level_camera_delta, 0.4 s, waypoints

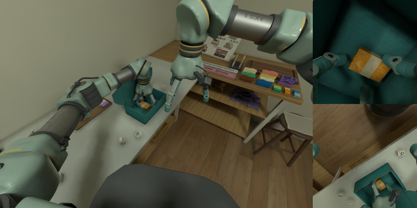R 89 290 334, 0 100 0, -98 0 20, 142, tips 0 -82 147, 71 41 147, -71 41 147. L -66 530 543, 0 100 0, -90 0 -43, 62, tips 0 39 146, 34 -19 147, -34 -19 147. Base. Camera 1372, 0 71 71, 100 0 0

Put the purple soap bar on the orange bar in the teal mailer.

R500500500500500500500 L498401475500500500505t500503500i503499500m498499500
